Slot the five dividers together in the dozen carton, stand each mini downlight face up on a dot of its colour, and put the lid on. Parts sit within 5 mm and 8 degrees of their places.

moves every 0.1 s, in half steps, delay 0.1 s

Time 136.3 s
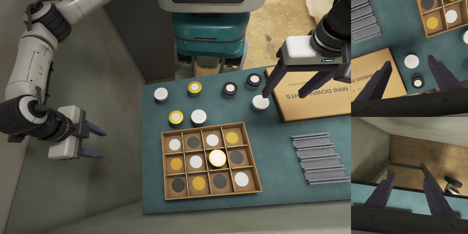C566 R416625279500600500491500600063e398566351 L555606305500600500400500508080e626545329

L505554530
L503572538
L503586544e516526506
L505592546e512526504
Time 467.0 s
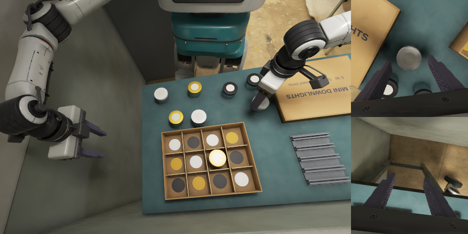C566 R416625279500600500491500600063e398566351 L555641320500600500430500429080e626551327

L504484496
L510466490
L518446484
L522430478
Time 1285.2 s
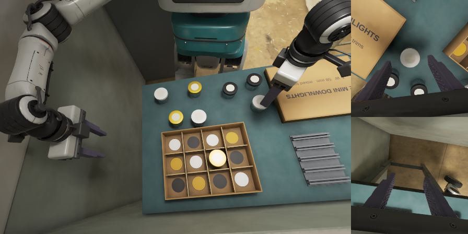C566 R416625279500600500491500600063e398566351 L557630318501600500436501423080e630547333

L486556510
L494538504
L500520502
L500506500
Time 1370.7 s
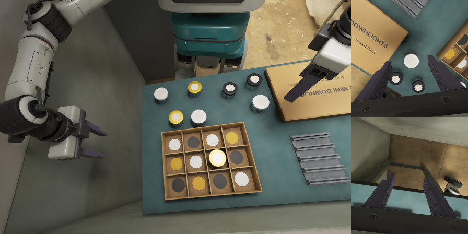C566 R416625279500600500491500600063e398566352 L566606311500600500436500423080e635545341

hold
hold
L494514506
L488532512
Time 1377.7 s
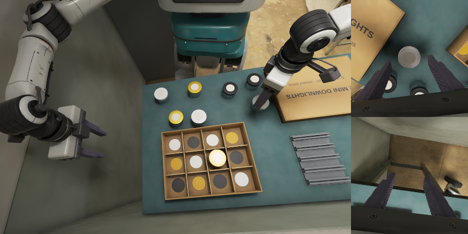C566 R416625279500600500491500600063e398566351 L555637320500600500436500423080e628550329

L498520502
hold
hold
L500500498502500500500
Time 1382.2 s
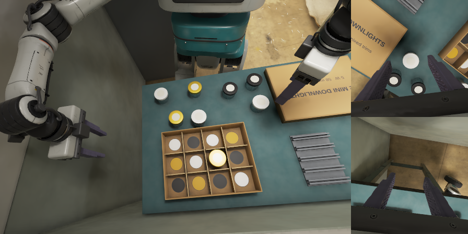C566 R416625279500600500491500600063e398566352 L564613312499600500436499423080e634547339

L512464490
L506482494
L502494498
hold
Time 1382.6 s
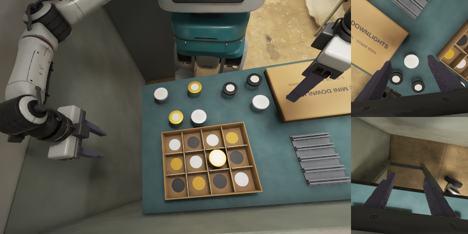C566 R416625279500600500491500600063e398566352 L567606310500600500436500423080e635546341

hold
L494516504
L486534510
L478554518
L470570525e488500480
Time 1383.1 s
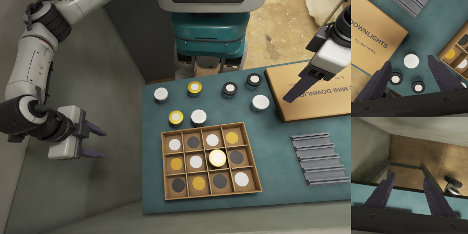C566 R416625279500600500491500600063e398566352 L565609311500600500436500423080e635546340

L466584529
L464592529
L470586525
L478574518
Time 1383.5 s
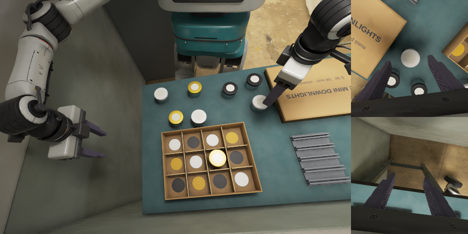C566 R416625279500600500491500600063e398566352 L558627317501600500436500423080e630547333

L488556510e482510478
L494538506
L498518502
L500506500
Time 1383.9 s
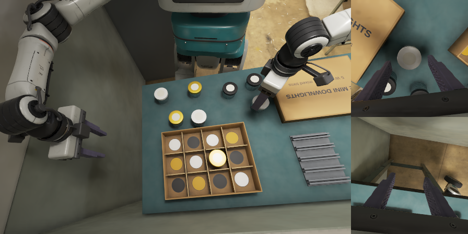C566 R416625279500600500491500600063e398566352 L555640320500600500436500423080e626550327

hold
hold
L504484496
L510466490
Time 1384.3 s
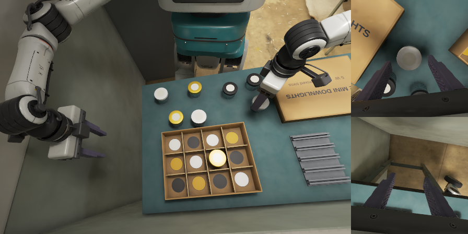C566 R416625279500600500491500600063e398566352 L555641320500600500436500423080e626550327

L518446484
L524430480
L530414475
L532406473e521484536
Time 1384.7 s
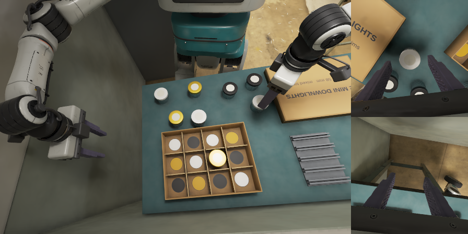C566 R416625279500600500491500600063e398566352 L558630317500600500436500423080e631549333

L530412477e512482528
L526426480
L518446484
L512464490
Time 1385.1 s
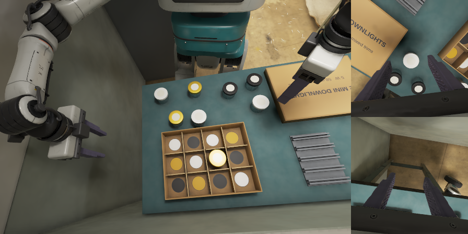C566 R416625279500600500491500600063e398566352 L565611312499600500436499423080e635546340

L506482496
L502494498
hold
hold
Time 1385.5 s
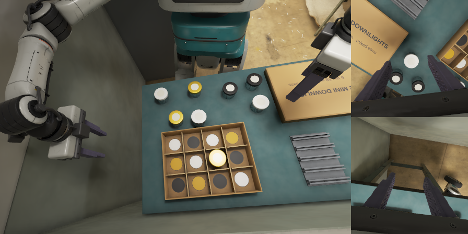C566 R416625279500600500491500600063e398566352 L566606310500600500436500423080e635546341

L494516506
L486534512
L478554518
L470570523
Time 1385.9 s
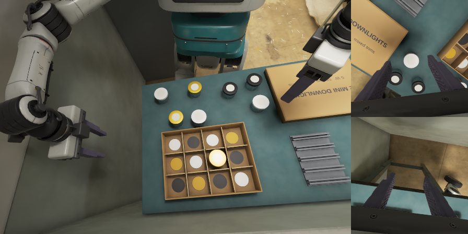C566 R416625279500600500491500600063e398566352 L564611312500600500436500423080e634546340

L466584527e480500472
L466592529
L470586525
L478574518
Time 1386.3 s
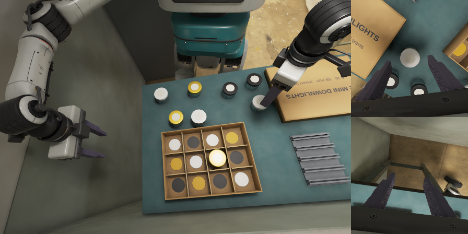C566 R416625279500600500491500600063e398566352 L557629318501600500436500423080e630547333

L488556510
L494538506
L498520502
hold
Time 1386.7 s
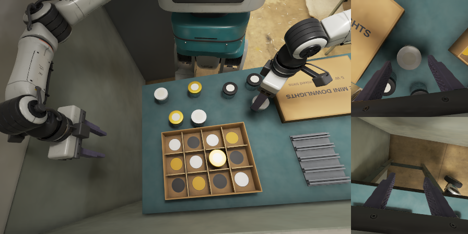C566 R416625279500600500491500600063e398566351 L555641320500600500436500423080e626550327

hold
hold
L506484496
L512466490
L518446484
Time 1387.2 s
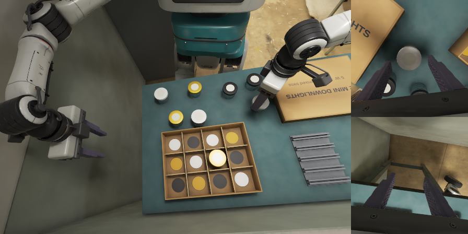C566 R416625279500600500491500600063e398566352 L555640320500600500436500423080e627550328

L524430482
L528414476
L532406473
L530412475
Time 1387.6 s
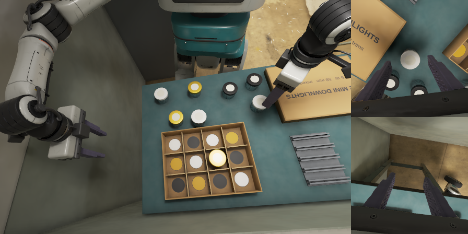C566 R416625279500600500491500600063e398566352 L560625315500600500436500423080e632549335

L526426480
L518446484
L512464490
L506482496e496488502
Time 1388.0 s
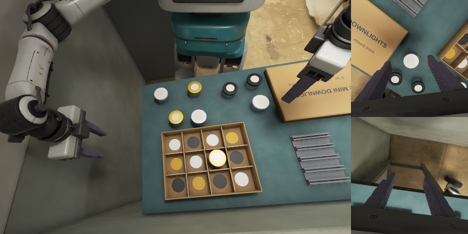C566 R416625279500600500491500600063e398566352 L566608311499600500436499423080e635547340

L502494498
hold
hold
L494516504
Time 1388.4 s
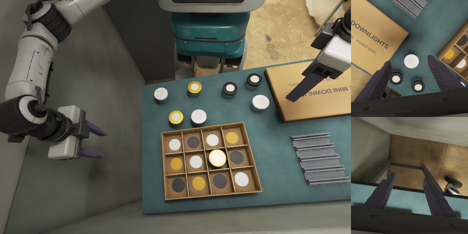C566 R416625279500600500491500600063e398566352 L566606310500600500436500423080e635546340

L486534510
L478554518
L470570525
L466584529e477504470
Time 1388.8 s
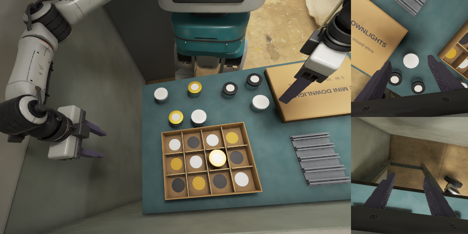C566 R416625279500600500491500600063e398566352 L564613312500600500436500423080e634547338

L465592531500500500500e473506462
L470586525e473510462
L480574518e475516468
L488556510e484514478
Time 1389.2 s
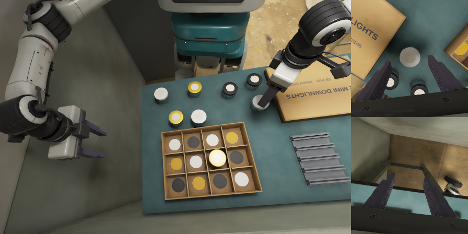C566 R416625279500600500491500600063e398566352 L556632318501600500436501423080e628548330

L494538506
L498518500
L500506500
hold
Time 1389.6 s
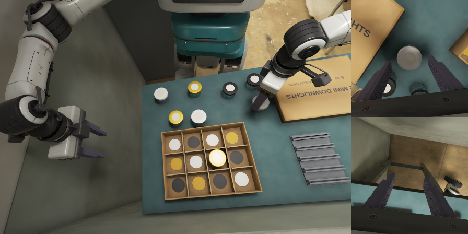C566 R416625279500600500491500600063e398566351 L555641320501600500436500423080e626551327

hold
L506484496
L512466490
L518446484
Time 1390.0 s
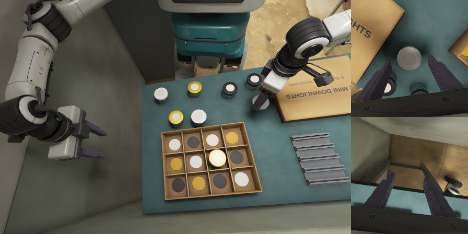C566 R416625279500600500491500600063e398566352 L556638319500600500436500423080e627551328

L522430480
L528414478
L532406473e521482536
L530412475
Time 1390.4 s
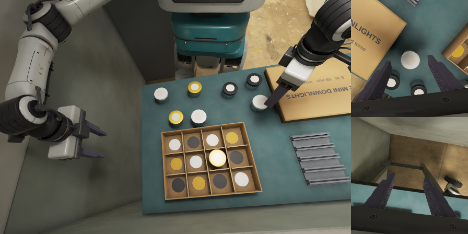C566 R416625279500600500491500600063e398566352 L561622315500600500436500423080e632549335

L526426480
L520446486
L512464490
L506482494
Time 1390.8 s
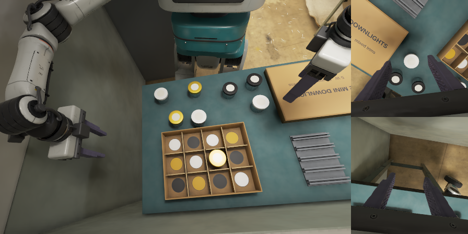C566 R416625279500600500491500600063e398566352 L566607311500600500436500423080e635547340

hold
hold
hold
L494516506
L486532512
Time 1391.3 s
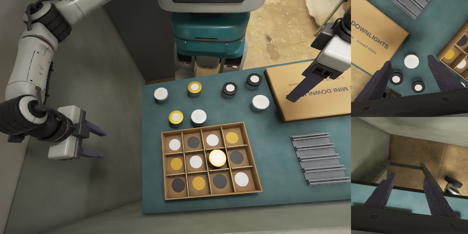C566 R416625279500600500491500600063e398566352 L566606310500600500436500423080e635546340

L478554518
L470570523e488502480
L464584529e482500472
L464592529e475506464
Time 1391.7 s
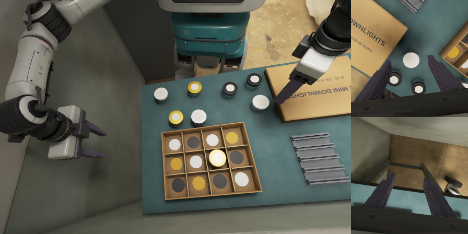C566 R416625279500600500491500600063e398566352 L562617314501600500436500423080e633547337

L472586524e475512464
L480574518
L486556510
L494538504
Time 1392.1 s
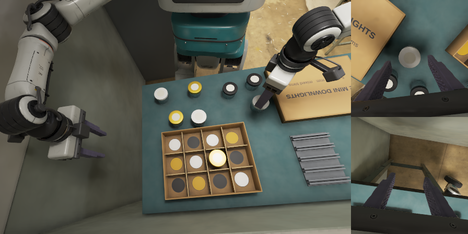C566 R416625279500600500491500600063e398566351 L556635319501600500436501423080e627549329

L498520500
L500506500
hold
hold
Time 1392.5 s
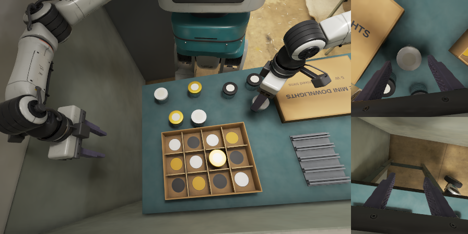C566 R416625279500600500491500600063e398566351 L555641320500600500436500423080e626551327

hold
L504484496
L510468492
L518448486
L524430480
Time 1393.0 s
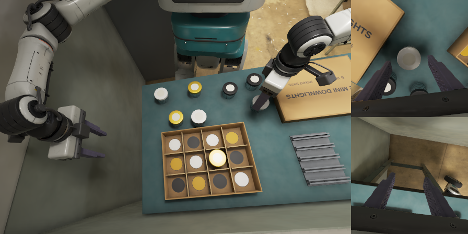C566 R416625279500600500491500600063e398566351 L556637319500600500436500423080e628550329

L530414475e527484540
L532406473e523482538
L530412475e514486528
L526424480e508488518
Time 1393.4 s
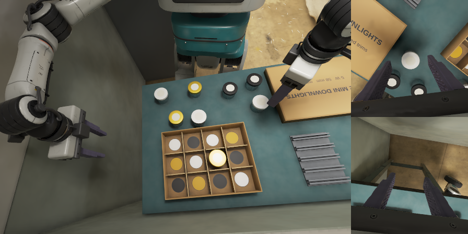C566 R416625279500600500491500600063e398566352 L562619314500600500436500423080e633548337

L518444484
L512464490
L506482494
hold
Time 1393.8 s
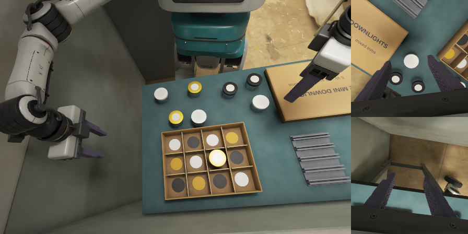C566 R416625279500600500491500600063e398566352 L566606310500600500436500423080e635546340

hold
hold
L494516506
L486534512
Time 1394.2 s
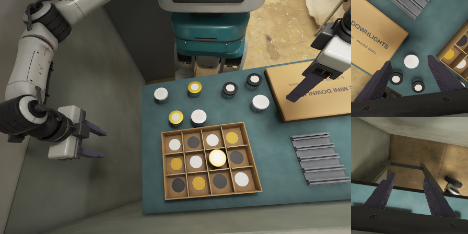C566 R416625279500600500491500600063e398566352 L566606310500600500436500423080e635546340

L478554518
L470570525
L466584529e482504472
L465592531e475504464
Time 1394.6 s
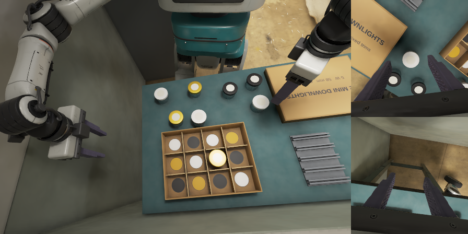C566 R416625279500600500491500600063e398566352 L561619315501600500436500423080e633547337

L470586525e475510464
L480574518e481514470
L488556510
L494538504
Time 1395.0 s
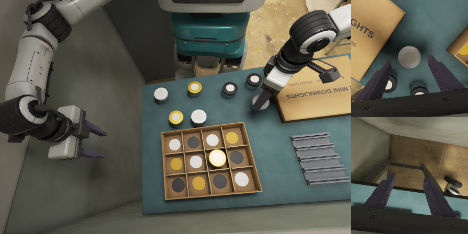C566 R416625279500600500491500600063e398566352 L555637320501600500436501423080e627549329

L498520500
hold
hold
hold
L506484496
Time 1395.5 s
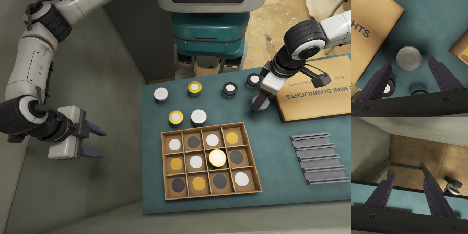C566 R416625279500600500491500600063e398566351 L555641320500600500436500423080e626550327

L512468492
L518448486
L524430482
L528412476
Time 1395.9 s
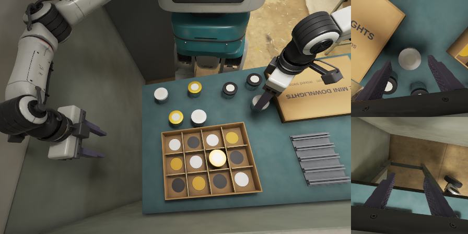C566 R416625279500600500491500600063e398566352 L557634318500600500436500423080e629550331

L530406473e523484536
L530412475e515480530
L526424480
L518444484
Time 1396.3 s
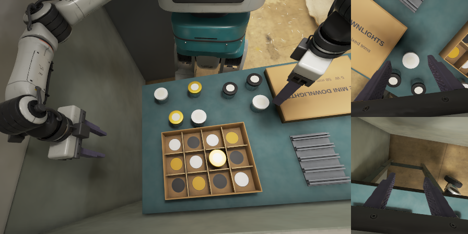C566 R416625279500600500491500600063e398566352 L563615313500600500436500423080e634547339

L512464488
L506482494
hold
hold
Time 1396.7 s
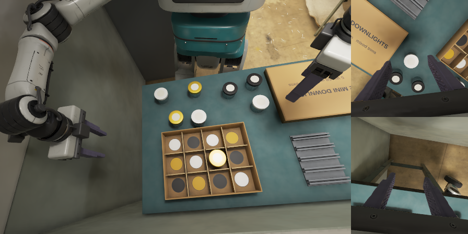C566 R416625279500600500491500600063e398566352 L566606310500600500436500423080e635545340

hold
L494516506
L486534512
L478554518
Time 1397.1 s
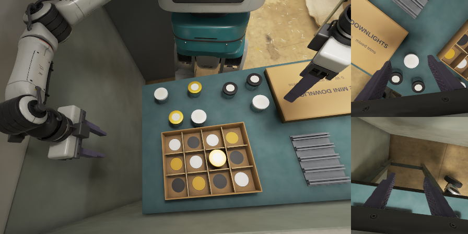C566 R416625279500600500491500600063e398566352 L565608311500600500436500423080e635546340

L470570525
L466584529e486502474
L466592529
L472586524
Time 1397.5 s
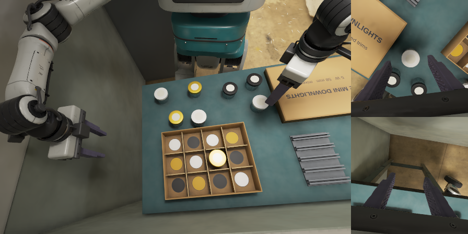C566 R416625279500600500491500600063e398566351 L559624316501600500436500423080e632547335

L478574518500500502500
L488556510
L494538504
L498520500
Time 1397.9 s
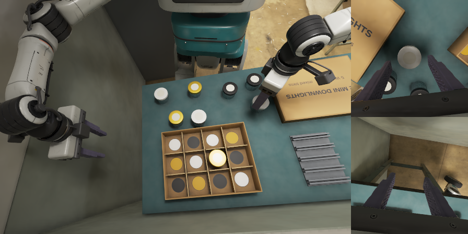C566 R416625279500600500491500600063e398566351 L555639320500600500436500423080e627550328

hold
L500500500
hold
L500496500
L504484496
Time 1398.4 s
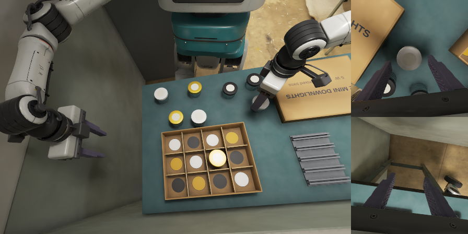C566 R416625279500600500491500600063e398566352 L555641320500600500436500423080e626551327

L510468492
L518448486
L524430480
L530414475
